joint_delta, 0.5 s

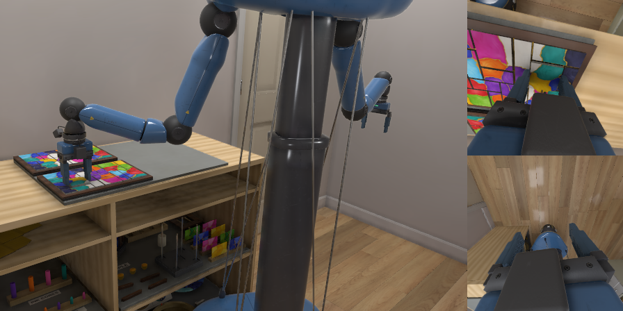R joints 52 30 84 0 -114 0, 403 -624 131, 0 0 -100, -78 -62 0, 94. L joints 88 13 95 0 -108 121, 94 648 45, 0 0 -100, -48 88 0, 60. Torso joints 727. Base. Camera -1180 497 532, 92 -26 -30, -25 -97 6

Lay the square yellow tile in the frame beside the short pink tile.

L500499496500505500510 B500500500
